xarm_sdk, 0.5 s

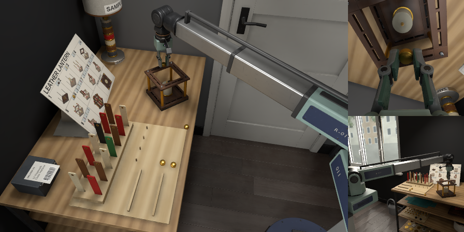R 830 -517 194, 0 0 -100, 87 49 0, 22. Base. Camera 604 458 917, 12 -66 -74, -98 -19 1
arm.set_servo_cartesian([830.0, -517.4, 193.8, 179.8, -0.1, 119.2])
arm.set_gripper_position(191)
base.move(0.0, 0.0, 0.0)

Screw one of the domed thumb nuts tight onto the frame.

arm.set_servo_cartesian([808.6, -593.1, 173.9, 180.0, 0.0, 129.2])
arm.set_gripper_position(103)
